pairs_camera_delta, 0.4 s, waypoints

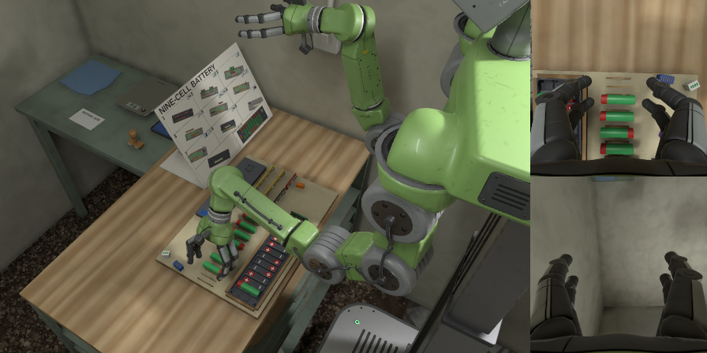R -16 -403 1122, -84 -26 48, -52 64 -56, 126, tips 18 -74 147, 18 74 147, -18 74 147, -18 -74 147. L -148 234 1206, -21 87 44, -86 -38 35, 77, tips 18 47 146, 18 -46 146, -18 -46 146, -18 46 146. Base. Camera 1120, 0 -67 -75

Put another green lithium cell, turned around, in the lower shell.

R: position x=+0 y=+0 z=+0 | L: position x=+0 y=+11 z=+12 rotation rx=+0.0 ry=+0.4 rz=+0.3 grip=+1 thumb thumb_x=+0 thumb_y=+0 thumb_z=+0 index index_x=+0 index_y=+0 index_z=+0 middle middle_x=+0 middle_y=+0 middle_z=+0 ring ring_x=+0 ring_y=+0 ring_z=+0 | base forward=+0 left=+0 turn_left=+0.0
